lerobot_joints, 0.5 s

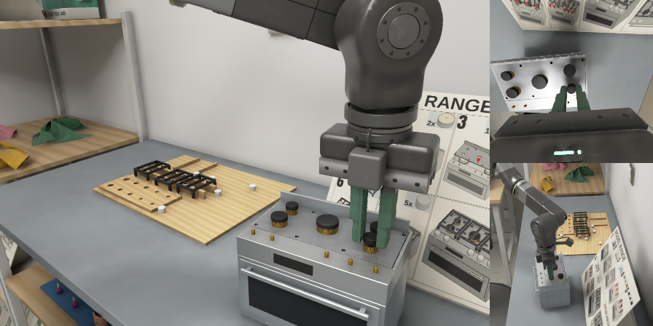R joints 54 57 52 2 70 -52, 406 -573 153, 5 0 -100, -5 -100 0, 17. Torso joints 482. Base. Camera 5 -650 393, 80 49 -36, 51 -86 -4
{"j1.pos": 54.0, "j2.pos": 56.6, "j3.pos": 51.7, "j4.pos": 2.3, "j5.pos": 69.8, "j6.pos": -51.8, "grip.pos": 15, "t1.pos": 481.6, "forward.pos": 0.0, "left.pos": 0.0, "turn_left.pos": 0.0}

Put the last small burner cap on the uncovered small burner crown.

{"j1.pos": 54.1, "j2.pos": 56.9, "j3.pos": 52.1, "j4.pos": 2.6, "j5.pos": 68.8, "j6.pos": -52.0, "grip.pos": 24, "t1.pos": 481.6, "forward.pos": -0.1, "left.pos": 0.0, "turn_left.pos": 0.0}
